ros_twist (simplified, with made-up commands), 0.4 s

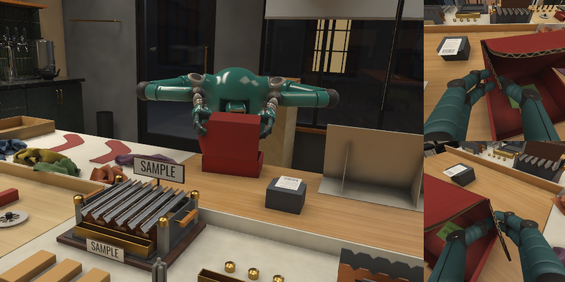R 598 -116 174, 78 25 -57, 34 -94 5, 0, tips 0 -8 143, 12 6 145, -12 10 148. L 597 109 173, 77 -31 -56, -40 -92 -4, 1, tips 0 9 145, 12 -13 148, -12 -5 146. Base. Camera 2037 7 530, -96 -6 -26, -8 100 4

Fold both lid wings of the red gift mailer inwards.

right_twist: {linear: {x: -0.066, y: 0.001, z: -0.074}, angular: {x: 0.00, y: -0.39, z: 0.02}}
right_gripper: {position: 0.000}
right_thumb: {thumb_x: 0.000, thumb_y: 0.004, thumb_z: -0.004}
right_index: {index_x: 0.000, index_y: 0.003, index_z: 0.001}
right_middle: {middle_x: 0.000, middle_y: 0.012, middle_z: 0.005}
left_twist: {linear: {x: -0.066, y: 0.004, z: -0.071}, angular: {x: -0.03, y: -0.38, z: 0.00}}
left_gripper: {position: 0.000}
left_thumb: {thumb_x: 0.000, thumb_y: 0.000, thumb_z: 0.000}
left_index: {index_x: 0.000, index_y: 0.004, index_z: -0.001}
left_middle: {middle_x: 0.000, middle_y: 0.004, middle_z: -0.004}
cmd_vel: {linear: {x: 0.000, y: 0.000}, angular: {z: 0.000}}
